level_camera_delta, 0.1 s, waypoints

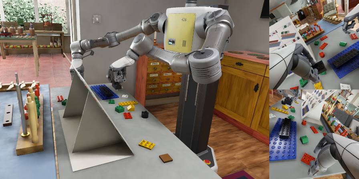R -308 383 1160, 15 99 -2, -8 0 -100, 15, tips 16 29 122, 17 73 124, 7 46 80, -11 44 71. L -75 307 956, -6 99 13, 91 -1 42, 5, tips 17 -36 123, 18 -66 124, 7 -48 68, -11 -46 60. Base. Camera 414, 2 33 94, 100 -5 0

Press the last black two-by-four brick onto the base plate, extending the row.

R500505501500500500501t500499499i500500500m500501499r500500499 L449506589500498500495t501487495i502513494m500500500r500500500 B500501500
